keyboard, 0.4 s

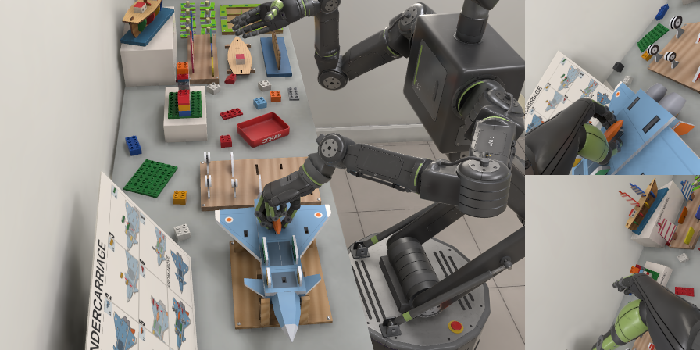R -17 737 1480, -60 -2 -80, -74 40 54, 96, tips 15 -12 123, 21 106 124, 4 106 125, -13 107 122, -28 104 102. L 47 965 971, -7 98 -20, 100 7 -2, 15, tips 16 -33 123, 24 -63 125, 7 -62 124, -10 -42 57, -22 -42 51. Base. Camera 1081, 1 65 76, 100 -2 0

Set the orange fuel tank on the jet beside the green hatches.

L> d1 r1 w1 z19 thumb 0 6 1 index 0 0 1 middle 0 -1 1 ring 0 2 5 little 0 0 4
